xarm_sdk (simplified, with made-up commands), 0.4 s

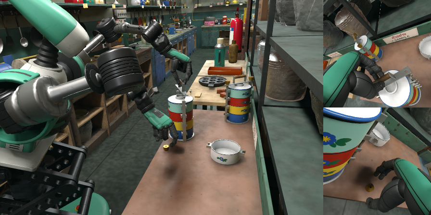R 520 -27 45, 0 0 -100, 77 -64 0, 53, tips 15 13 124, 24 81 125, 6 81 125, -10 40 66, -22 39 60. L 615 78 248, 0 0 -100, -100 -6 0, 7, tips 16 -34 124, 25 -55 125, 7 -55 125, -10 -42 56, -22 -42 51. Base. Camera 434 -803 507, 10 92 -38, 99 -13 -6
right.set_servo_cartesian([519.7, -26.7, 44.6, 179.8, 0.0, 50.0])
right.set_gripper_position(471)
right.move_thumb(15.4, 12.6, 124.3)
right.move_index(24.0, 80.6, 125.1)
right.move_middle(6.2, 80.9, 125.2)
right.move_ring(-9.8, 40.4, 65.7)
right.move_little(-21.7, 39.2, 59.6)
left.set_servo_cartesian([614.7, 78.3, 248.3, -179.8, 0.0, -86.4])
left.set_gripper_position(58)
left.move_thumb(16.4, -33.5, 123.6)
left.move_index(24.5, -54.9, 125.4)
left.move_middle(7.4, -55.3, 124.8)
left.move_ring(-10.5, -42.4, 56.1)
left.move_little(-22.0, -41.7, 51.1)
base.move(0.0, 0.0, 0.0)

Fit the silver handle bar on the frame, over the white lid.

right.set_servo_cartesian([519.8, -26.9, 45.2, 179.8, 0.0, 50.1])
right.set_gripper_position(473)
right.move_thumb(15.3, 12.9, 124.3)
right.move_index(24.0, 80.7, 125.1)
right.move_middle(6.1, 80.6, 125.2)
right.move_ring(-9.9, 40.1, 65.5)
right.move_little(-21.5, 39.2, 59.7)
left.set_servo_cartesian([613.1, 77.9, 245.2, -179.5, 0.2, -87.1])
left.set_gripper_position(0)
left.move_thumb(20.4, -60.2, 111.8)
left.move_index(20.7, -40.6, 119.3)
left.move_middle(5.4, -42.4, 117.9)
left.move_ring(-10.7, -42.6, 55.9)
left.move_little(-21.2, -40.9, 51.9)
